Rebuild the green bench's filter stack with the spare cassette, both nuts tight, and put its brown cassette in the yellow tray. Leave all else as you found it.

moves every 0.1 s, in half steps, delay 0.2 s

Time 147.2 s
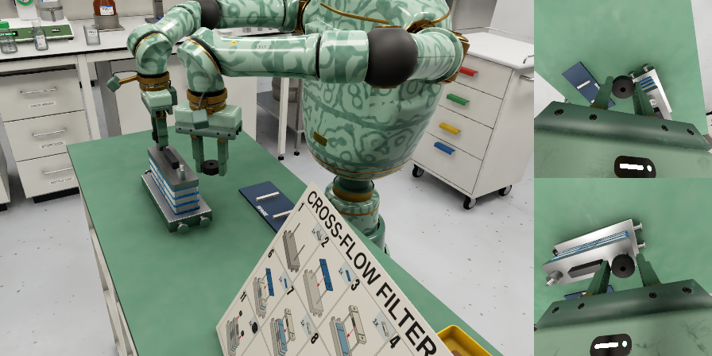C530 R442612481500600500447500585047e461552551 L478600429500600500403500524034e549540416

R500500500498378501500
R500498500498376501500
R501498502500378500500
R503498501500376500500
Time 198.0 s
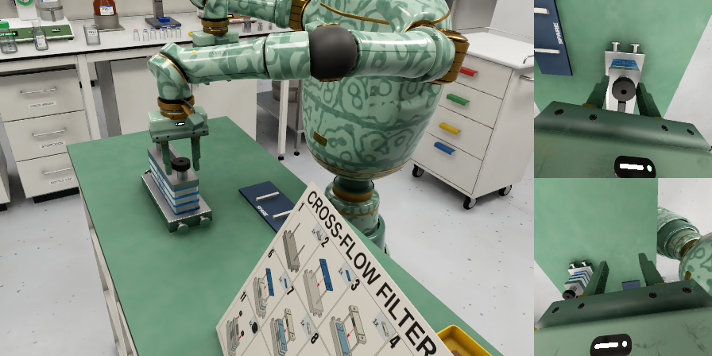C530 R470593533500600500585500553054e456548604 L460611448500600500407500464047e530544434

L502500499500500500462
L503500501
L503500501500526500500
L503500501500568500500e499506498
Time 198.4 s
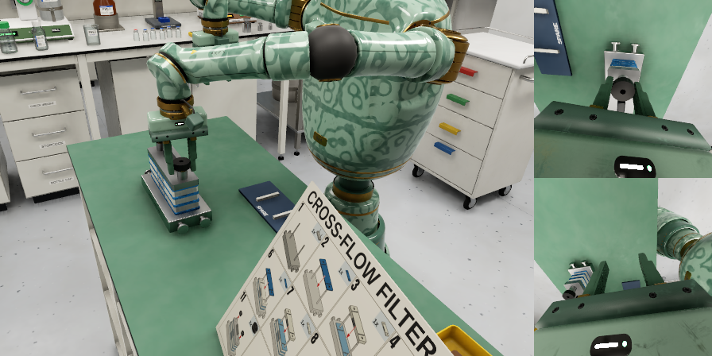C530 R470593533500600500585500553054e456548604 L460611448500600500407500464035e530544434

L503500501502600499500
L501498502502612499500
L501498502502614499500
L501498502502614499500
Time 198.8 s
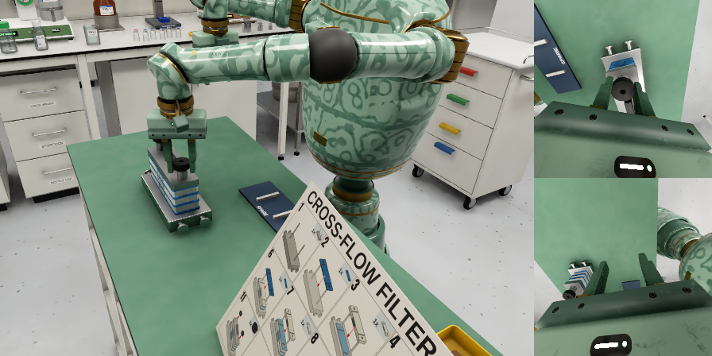C530 R470592533500600500585500553054e456548604 L460611448500600500400500504035e530545434

L501498502501612497500
L501498502501612497500
L501498502501612497500
L501498502501612497500
